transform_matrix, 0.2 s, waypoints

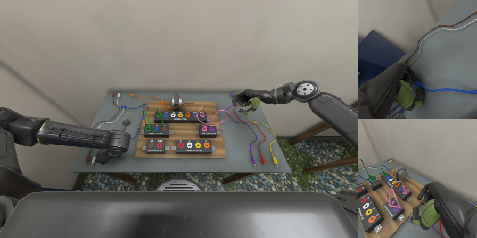R 434 -260 151, -25 54 -81, 91 42 0, 12, tips 17 28 107, 17 66 108, 7 43 74, -10 40 66, -21 39 59. L 268 307 -1, -6 0 -100, -8 -100 0, 12, tips 17 -28 106, 17 -66 107, 6 -44 72, -10 -40 64, -22 -39 58. Base. Head 0 56. Camera 93 -1 584, 56 0 -83, 0 -100 0
right matrix: -0.337 0.908 -0.250 0.434 0.732 0.419 0.537 -0.260 0.593 -0.002 -0.805 0.151; gripper: 0.012; thumb: 0.017 0.028 0.107; index: 0.017 0.066 0.108; middle: 0.007 0.043 0.074; ring: -0.010 0.040 0.066; little: -0.021 0.039 0.059
left matrix: 0.995 -0.075 -0.061 0.268 -0.075 -0.997 0.004 0.307 -0.061 0.001 -0.998 -0.001; gripper: 0.012; thumb: 0.017 -0.028 0.106; index: 0.017 -0.066 0.107; middle: 0.006 -0.044 0.072; ring: -0.010 -0.040 0.064; little: -0.022 -0.039 0.058
base: 0.000 0.000 0.000
head: 0.002 0.979

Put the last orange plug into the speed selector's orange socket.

right matrix: -0.333 0.910 -0.247 0.434 0.736 0.415 0.535 -0.259 0.590 -0.003 -0.808 0.152; gripper: 0.011; index: 0.018 0.065 0.108; middle: 0.006 0.043 0.074; ring: -0.010 0.041 0.066
left matrix: 0.994 -0.087 -0.070 0.268 -0.087 -0.996 0.004 0.307 -0.070 0.002 -0.998 0.006; gripper: 0.011; thumb: 0.017 -0.027 0.106; index: 0.018 -0.066 0.107; middle: 0.006 -0.044 0.073; ring: -0.010 -0.040 0.066; little: -0.021 -0.039 0.058
head: 0.002 0.976
